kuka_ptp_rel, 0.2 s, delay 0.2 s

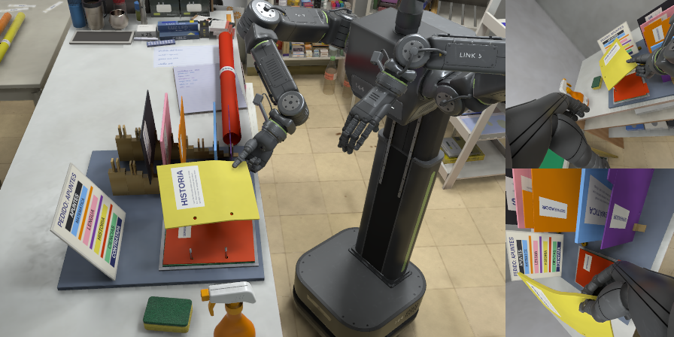R joints 110 11 -114 96 -136 65 73, 640 37 190, 93 35 4, 17 -36 -92, 0, tips 13 34 104, 20 46 105, 5 46 105, -9 36 47, -19 36 43. L joints -10 130 38 121 105 -64 55, 444 223 306, 0 0 -100, -100 0 0, 81, tips 13 10 103, 18 -89 104, 3 -90 105, -11 -90 102, -24 -88 86. Torso joints 803. Base. Camera 1165 801 990, -45 -60 -66, -80 59 1

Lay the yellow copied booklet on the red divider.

R: PTP_REL {A1 -3.38, A2 -0.54, A3 -0.25, A4 -2.01, A5 -2.34, A6 -0.76, A7 3.64}
